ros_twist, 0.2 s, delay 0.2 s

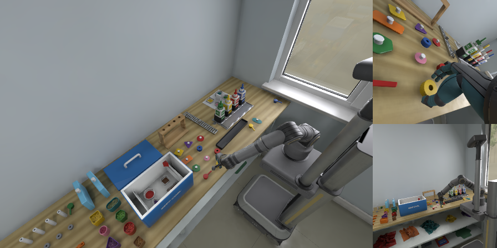R 359 349 25, 0 0 -100, 80 -61 0, 47, tips 13 9 104, 20 69 106, 5 69 106. Base. Camera 30 867 1059, 52 -44 -74, -70 -71 -6

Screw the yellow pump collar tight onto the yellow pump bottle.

twist: {linear: {x: 0.000, y: 0.000, z: 0.000}, angular: {x: 0.00, y: 0.00, z: 0.00}}
gripper: {position: 0.042}
thumb: {thumb_x: 0.003, thumb_y: 0.020, thumb_z: 0.000}
index: {index_x: 0.000, index_y: -0.014, index_z: -0.005}
middle: {middle_x: -0.003, middle_y: -0.024, middle_z: -0.005}
cmd_vel: {linear: {x: 0.000, y: 0.000}, angular: {z: 0.00}}
